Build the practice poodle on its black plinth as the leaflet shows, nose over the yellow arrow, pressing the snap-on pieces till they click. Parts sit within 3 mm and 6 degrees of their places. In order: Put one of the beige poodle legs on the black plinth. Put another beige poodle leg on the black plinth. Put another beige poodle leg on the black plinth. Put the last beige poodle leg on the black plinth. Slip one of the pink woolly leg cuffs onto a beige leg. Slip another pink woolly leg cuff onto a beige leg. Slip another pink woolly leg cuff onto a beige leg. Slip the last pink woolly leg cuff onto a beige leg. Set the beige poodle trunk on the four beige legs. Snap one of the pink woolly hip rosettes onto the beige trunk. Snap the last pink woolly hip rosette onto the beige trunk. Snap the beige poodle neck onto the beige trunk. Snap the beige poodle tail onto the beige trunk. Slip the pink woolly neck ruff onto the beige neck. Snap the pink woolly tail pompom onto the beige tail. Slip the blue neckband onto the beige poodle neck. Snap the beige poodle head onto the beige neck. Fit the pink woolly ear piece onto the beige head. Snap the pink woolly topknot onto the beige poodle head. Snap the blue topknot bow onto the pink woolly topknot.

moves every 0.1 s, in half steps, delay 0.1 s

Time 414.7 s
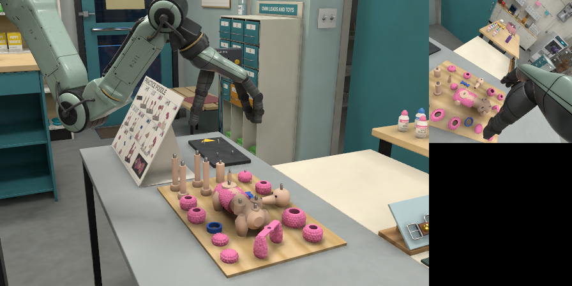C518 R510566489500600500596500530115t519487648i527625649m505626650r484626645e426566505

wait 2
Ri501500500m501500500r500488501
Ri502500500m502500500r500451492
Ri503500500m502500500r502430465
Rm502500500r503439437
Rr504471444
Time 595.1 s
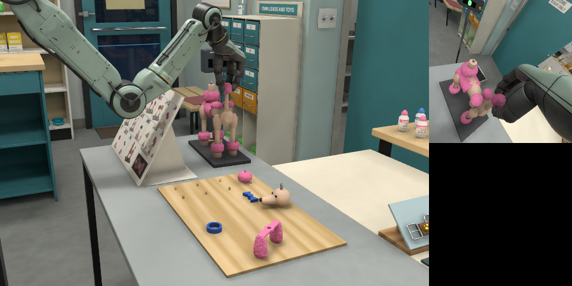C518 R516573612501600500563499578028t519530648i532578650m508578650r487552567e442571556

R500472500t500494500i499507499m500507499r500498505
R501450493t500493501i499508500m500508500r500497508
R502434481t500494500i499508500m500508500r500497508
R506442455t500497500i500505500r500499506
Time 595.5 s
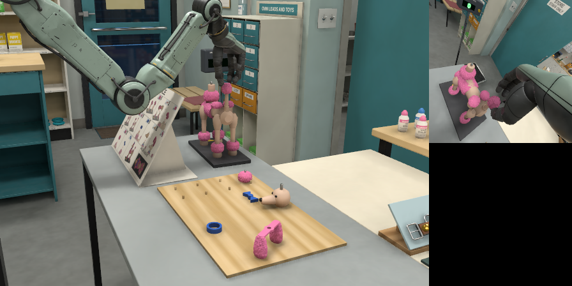C518 R516565611501600500563499578044t519524649i531587650m508587650r487549574e445569557

R513476417i500502500r500500504
R517510391501498502500r500500503
R519534382
R517548382498498501500
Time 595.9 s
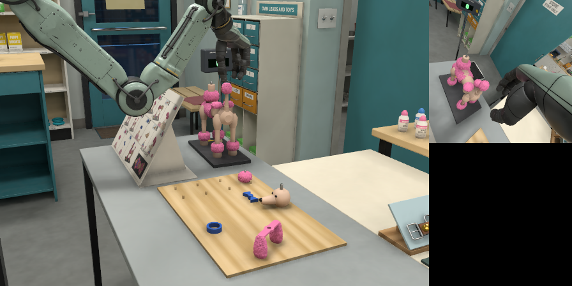C518 R519562592501600501562499578049t519522648i531590650m508590650r487548579e449568550

R513556384498498501500
R510558386498498501500m501500500
R507560385498498501500
R500560384500498500500
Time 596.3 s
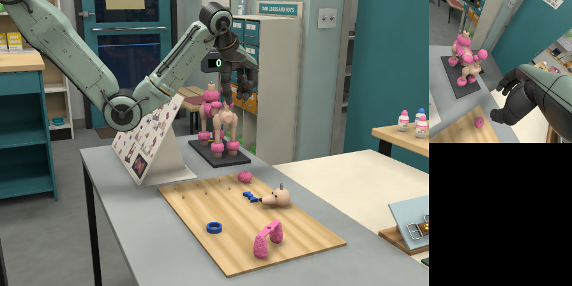C518 R522574566501600501561499579049t519522648i531590650m508590650r487548579e445574535

R494560384500498500500
R490558386498498501500
R486558388498498501500
R482560387498498501500
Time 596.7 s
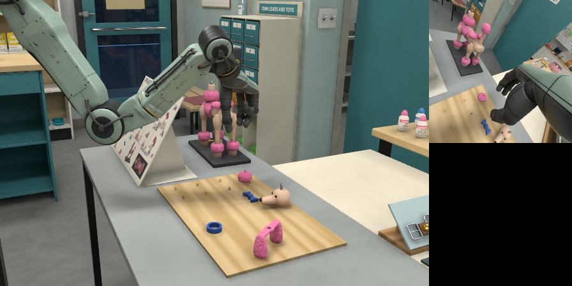C518 R520587540500600501560499580049t519522648i531590650m509590650r487548579e437579523

R477560387498498501500
R473558387
R467558390498498501500
R466558392
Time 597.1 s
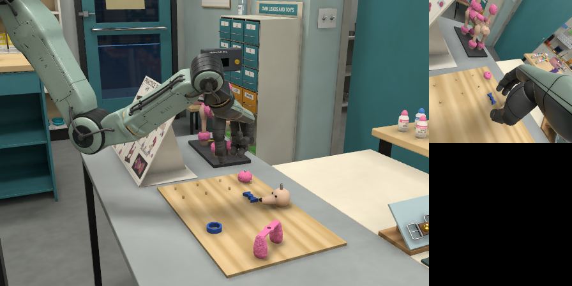C518 R515601515500600501558499581049t519522648i531590650m509590650r487548579e430582513

R466562392498498501500
R469566402498498501500
R473570416
R480564441
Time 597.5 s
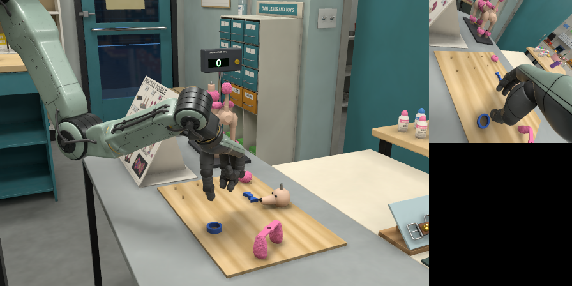C518 R507615492500600501557499582049t519522648i531590650m509590650r487548579e424583506

R490550469
R497532488
hold
R500502500
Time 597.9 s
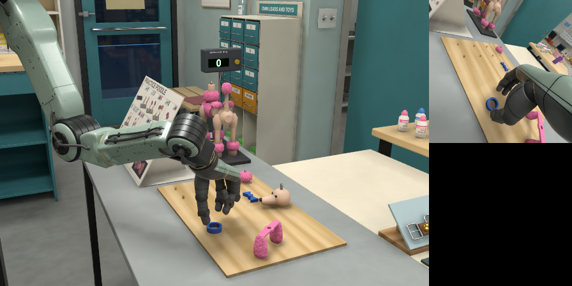C518 R505625486500600501557499582049t519522648i531590650m509590650r487548579e422584503

hold
hold
R501514502
R502532504
R501536502498498501500
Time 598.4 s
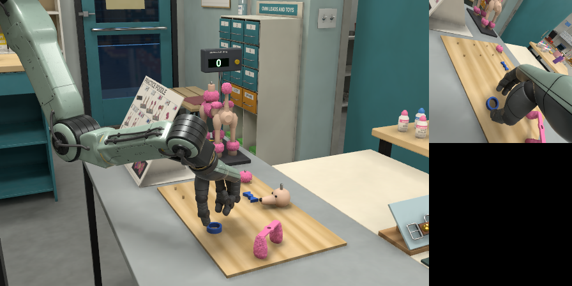C518 R505626486500600500557500582049t519522648i531590650m509590650r487548579e421584504

R500530500
R500518500499500498500
hold
hold
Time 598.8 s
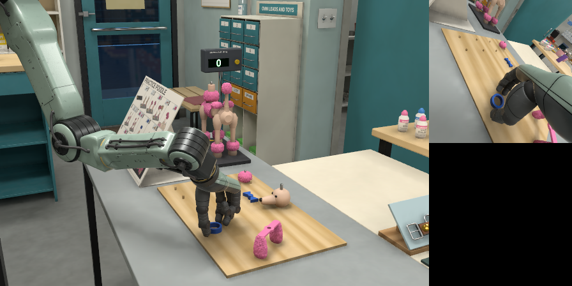C518 R506632486500600500556500583049t519522648i531590650m509590650r487548579e421584504

hold
Rt501503500i500496500m500496500
Rt501505500i500495500m500495500
Rm500495500
Rt500504500i500494500m500495500
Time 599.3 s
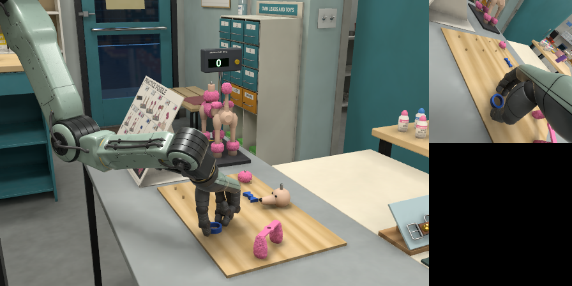C518 R506632486501600500557500582043t520525648i531587650m509586650r487548579e421584504

Rt500503500i500495500m500495500
Rt500503500i500494500m500495500
Rt500503500i500494500m500495500
Rt500504500i500494500m500495500
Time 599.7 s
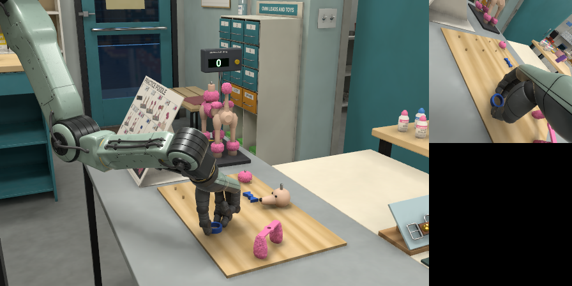C518 R506632486501600500557500582034t520528649i531582650m509581650r487548579e421584504

Rt500499500i500493500m500499500
Rt500501500i499498499m500499499
Rt500505499i499497499m499497499r500500499
Rt501511498i499496498m499495498r500500496
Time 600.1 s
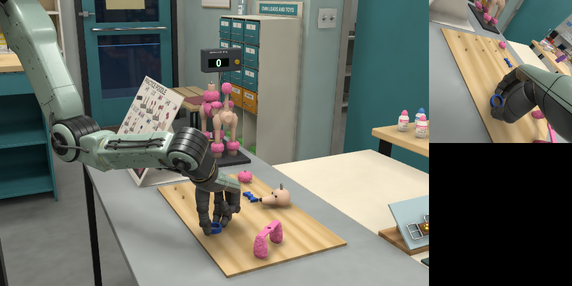C518 R506632486501600500557500582033t520527649i531579650m509579650r487548579e421584504

Rt501512498
Ri499495499r500500496
R501492502m500495499r500500497
R501474506r500500497
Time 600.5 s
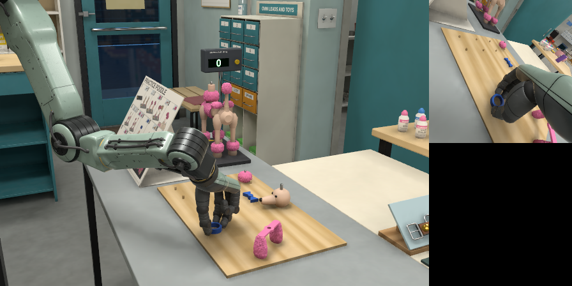C518 R505632486500600500557500582030t520529649i531579650m508578650r487548575e421584504

R507454521i499494499r500500497
R518438545r500501497
R528432571500498500500
R535434592t500511498r500501497
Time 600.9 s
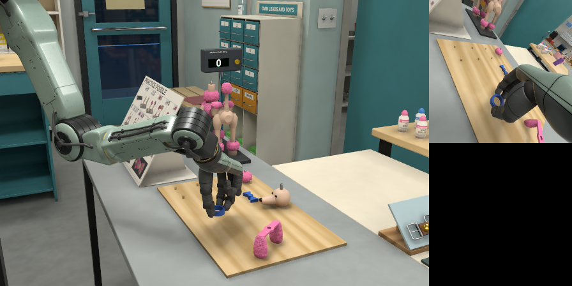C518 R508621493501600499556500583030t520529649i530579650m508578650r487549571e422584506

R540438603501498502500
R540442607
R540444607502498499500r500502498
R536444609
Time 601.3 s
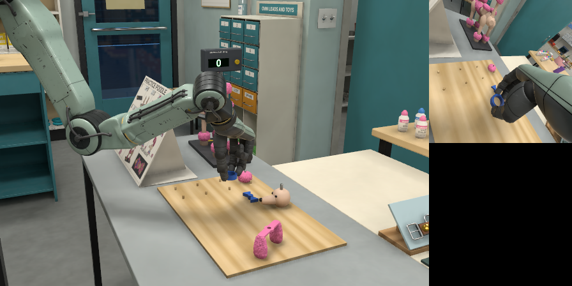C518 R517607516500600499555501583030t520529649i530579650m508578650r487550569e428583512

R534444608502498499500
R530444609
R527442608502498499500
R524442610502496499500
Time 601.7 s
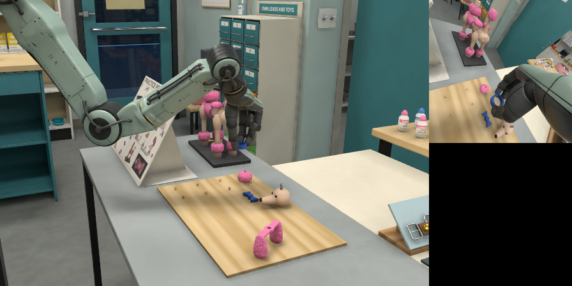C518 R524595540500600499554501584030t520529649i530579650m508578650r487552567e437579520

R517442611
R513442611502498499500
R508442610502498499500
R503440613502496499500
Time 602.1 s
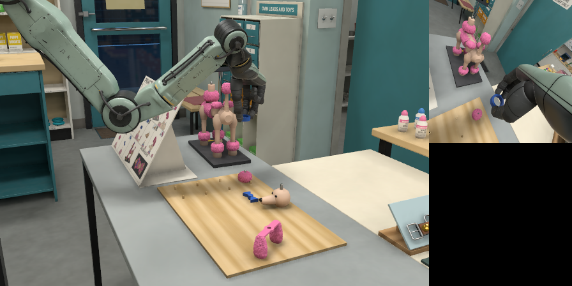C518 R528582565500600499552501585030t520529649i530579650m508578650r487552567e445574531

R494440613
R485442612502498499500
R475442610
R465444608502498499500
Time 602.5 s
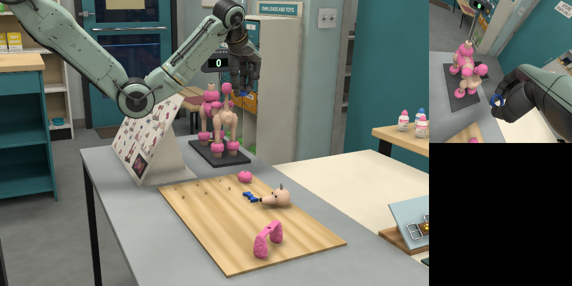C518 R526569590500600499551501586030t520529649i530579650m508578650r487552567e451568544

R460446606500496500500
R457450608
R453456609502498499500t499510498m500495498
R452464612502498499500
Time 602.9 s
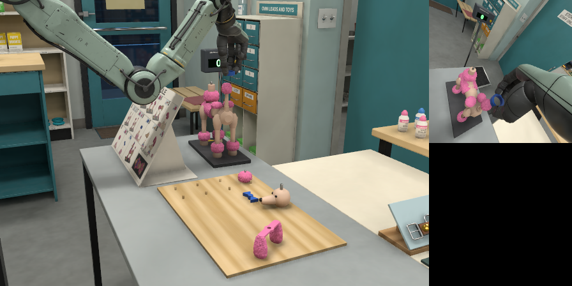C518 R517557614500600499549501587030t520529649i530579650m508578650r487552567e453562558

R452480612
R452502612502498499500
R460532595
R471562568502498499500
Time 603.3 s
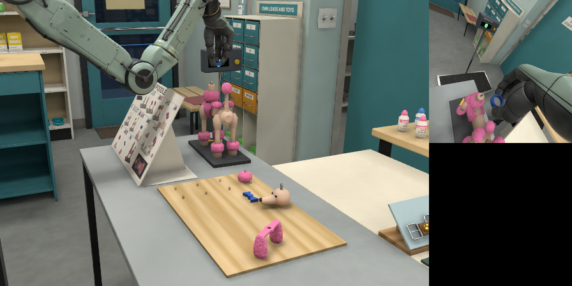C518 R507555639500600500548500588030t519529649i530579650m508578650r487552567e448558573

R484570538
R495558513
R500536500
hold
